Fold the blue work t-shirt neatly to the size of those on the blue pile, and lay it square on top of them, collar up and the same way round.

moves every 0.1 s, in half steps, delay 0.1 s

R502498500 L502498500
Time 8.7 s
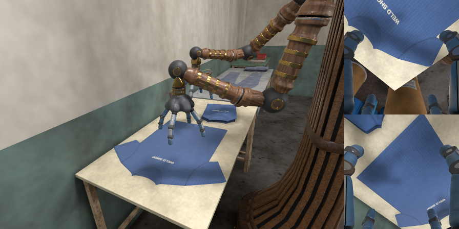C523 R533603574500600500456500410195t500390679i609500679m500609679r391500679e631540610 L501607455500600500544500590195t500610679i610500679m500390679r390500679e599571441

L502498500i503500499r497500499
Li513500495r487500495
Li523500489r477500489
Li529500483r471500483
Li522500484r478500484
Li511500491r489500491
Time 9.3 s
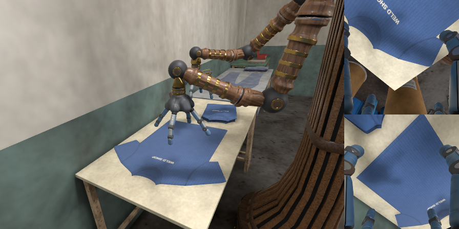C523 R533603574500600500456500410195t500390679i609500679m500609679r391500679e631540610 L501607455500600500544500590195t500610679i641500662m500390679r359500662e599571441

Li505500496r495500496
hold
hold
Ri503500499r497500499 Li505500496r496500496
Ri513500494r487500494
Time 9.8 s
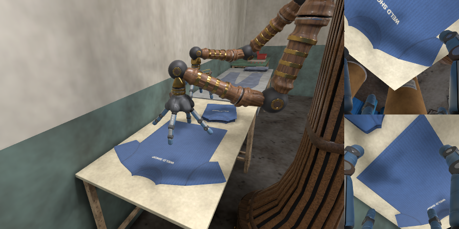C523 R533603574500600500456500410195t500390679i610500679m500609679r390500679e631540610 L501607455500600500544500590195t500610679i644500659m500390679r357500660e599571441

Ri523500489r477500489 Li502500498r496500497
Ri530500482r470500482 Lr495500496
Ri521500487r479500487 Lr497500497
Ri514500489r486500489
Ri506500495r494500495
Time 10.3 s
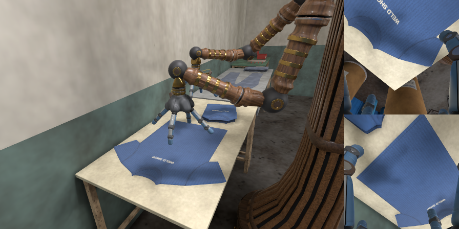C523 R533603574500600500456500410195t500390679i643500660m500609679r357500660e631540610 L501607455500600500544500590195t500610679i646500657m500390679r356500659e599571441

Lr497500497
Lt500499500m500501500r497500497
Rt500506500m500494500 Lt500494500m500506500
R504498499500502500500t500512500m500489500 L502498500500502500500t500488500m500511500
R506500499500504500500t500511500m500489500 Lt500489500m500511500r497500497
R506500499500504500500t500509500m500489500 L500498498500504500500t500491500m500511500
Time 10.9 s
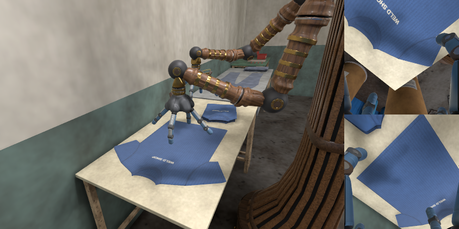C523 R534603574500600500455500411178t500401679i646500658m500599679r354500658e632541610 L501607455500600500545500589177t500598679i646500657m500401679r357500661e599571441

R506498499500506500500t500506500m500489500 L500498498500508500500t500494500m500511500
R506498501500508500500t500505500m500489500 L500498498500510500500t500495500m500511500
R508500500500510502500t500505500m500489500 L499500496500510500500t500495500m500511500
R510500498500512502500t500507500m500489500 L499500496500512502500t500493500m500511500
R512500498500514500500t500508500m500489500 L499498496500514502500t500492500m500511500
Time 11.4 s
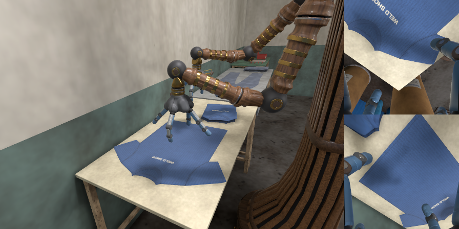C523 R535603574500600500448500415151t500412679i646500658m500582679r354500658e634543609 L500608454500600500553500585150t500588679i646500657m500418679r358500661e598571441

R512500500500518500500t500508500m500489500 L497498494500516500500t500492500m500511500
R512500500500520500500t500508500m500489500 L495498495500518500500t500492500m500512500
R514502499500520500500t500508500m500488500 L495500495500520500500t500492500m500512500
R514502499500520500500t500508500m500488500 L497500493500520500500t500492500m500512500
R514500499500522500500t500508500m500488500 L497498493500522500500t500492500m500512500
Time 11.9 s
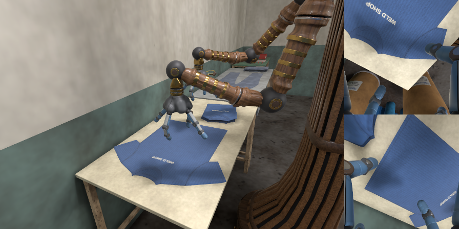C523 R538604574500600500432499426120t500425679i646500658m500564679r354500658e637546606 L499608453500600500567500574119t500575679i646500657m500436679r358500661e597570441

R516500497500522500500t500509500m500487500 L495498495500524500500t500491500m500512500
R518502497500522500500t500511500m500487500 L495500495500522500500t500489500m500513500
R516502501502524500500t500512500m500487500 L495498493500522500500t500488500m500513500
R516502499500524498500t500512500m500487500 L495498493500522500500t500488500m500513500
R516502499500522500500t500513500m500487500 L495498495500524500500t500487500m500513500
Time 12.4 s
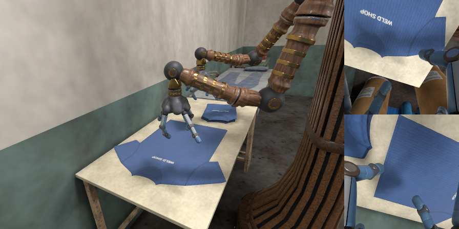C523 R542605574500600499417500444083t500442679i646500658m500545679r354500658e641551602 L496608451501600500582499557083t500558679i646500657m500455679r358500661e595570441

R516502499502522500500t500513499m500494499e507508493 L495500495500524500500t500487500m500506500
R516500499500522500500t500513499m500494499 L495500495500522502500t500487499m500506499
R514500499500522500500t500513500 L497498494500522502500t500487500
R516502499500524500500t500502500m500498500 L497498494500522500500t500497499i499500501m500507498r497500497
R516502497500524500500t500505498i498500502m500488496r502500502 L495498493500522500500t500491496i495500504m500518493r499500499
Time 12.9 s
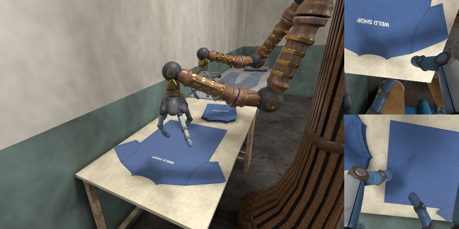C523 R545605573500600500407499464055t500461679i646500658m500535679r354500658e645555598 L494608450500600500593500537054t500539679i646500658m500465678r358500661e593570440

R516502499500522500500t500503500i500500499m500499500r500500499 L495498493500524500500t500496500i500500499m500500501r496500496
R516502499500522500500 L495498495500524500500t500493498i498500501m500505498r497500497
R516500501502524500500t500503501i501500499r499500499 L495498495500522500500t500503502i503500497m500491503r495500495
R516500499502522498500t500505498i502500498m500493497r498500498 L495498495500522500500t500501500i502500499m500498500
R516502499500522500500t500501500i505500496m500501501r495500496 L495500495500522502500t500501502m500494503r497500497
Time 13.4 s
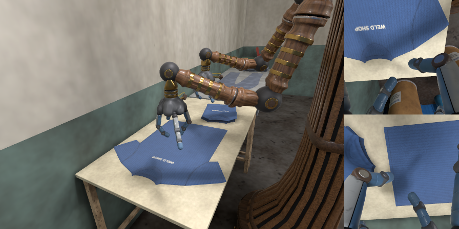C523 R549606573500600500401500485047t500466678i642500661m500532678r358500661e649559593 L492608448501600500599499514047t500535678i645500658m500469677r359500662e591569440

R516502497500522500500 L495500495500522502500m500496502
R516502499500524500500m500505502 L495498493498524500500t500500501m500497501r494500495
R516502499500524500500i501500499r499500499e508506488 L495498493498524500500
R516500499500522500500 L495498495500522500500r493500493
R516500499500522500500 L495498495500522500500r497500497
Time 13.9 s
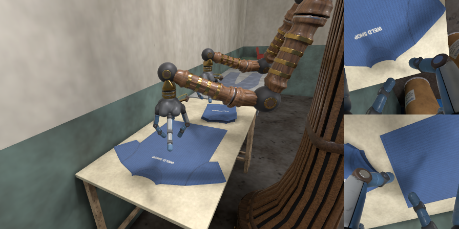C523 R553607573500600500400500508050t500465679i646500657m500535679r354500657e653562588 L490608447500600500600500492049t500535679i646500658m500465679r355500659e590568439

R516502499500522500500 L495500495500522500500r498500498
R516502501502524500500 L495498495500522500500r497500497
R516502499502522500500 L495498495500522502500r496500496
R514502499500522500500 L497498494500522502500
R514502499500520500500 L497498494500520500500
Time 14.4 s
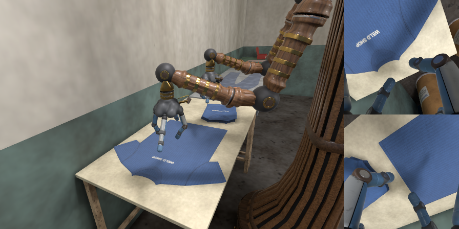C523 R556607572500600500405500530050t500465679i646500657m500535679r354500657e657566581 L488608445500600500595500470050t500535679i646500658m500465679r357500660e588568438

R515500501500518500500 L497498494500518500500
R512500500500516500500 L497498496500516500500
R510500500500514500500 L500498498500514500500
R510500498500512500500 L500498498500512500500
R510500498500510500500 L499500496500510500500
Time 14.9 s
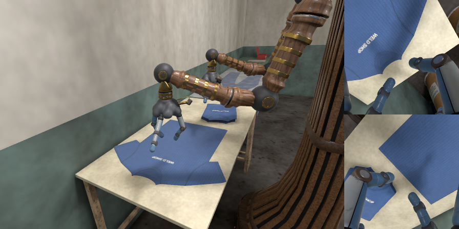C523 R559608572500600500410500544050t500465679i646500657m500535679r354500657e659568576 L487608444500600500590500456050t500535679i646500658m500465679r357500660e587567437

R508500500502510500500 L499498496500508500500
R506500501502508500500 L500498498500508500500
R506500501500504500500
hold
R504500501500502500500 L502496500500502502500
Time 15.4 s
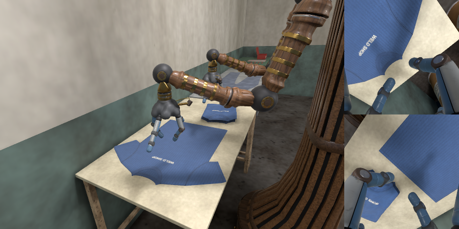C523 R560608572500600500413500549050t500465679i646500657m500535679r354500657e660568574 L486608444501600500587500451050t500535679i646500658m500465679r357500660e586567437

hold
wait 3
R504498499 L504498501
R506498501
L504496501
hold
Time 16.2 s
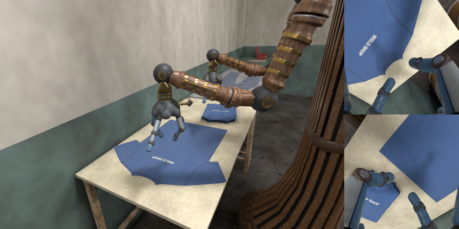C523 R560608572500600500413500550050t500465679i646500657m500535679r354500657e661569574 L486608444500600501587500450050t500535679i646500658m500465679r357500660e587567437

hold
hold
R504502499e495500515 L504502499
R504510499e494508513 L504510499e494510499
R502520502e495518507 L502520502e494520499
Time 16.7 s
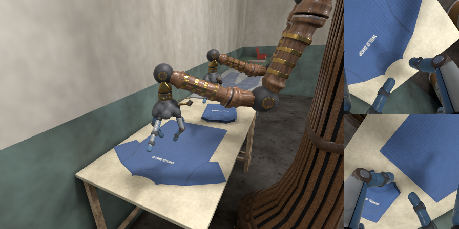C523 R561609572500600500413500550050t500465679i646500657m500535679r354500657e661570575 L487609444500600501587500450050t500535679i646500658m500465679r357500660e587568437

R502530500e495530505 L502528502e494530499
R504540499e497538505 L502538500e494538501
R504548499e498542500 L502548500e496540501
R502550500e498540500 L502548502e498540500
R502544500e496538503 L504542499e496538501
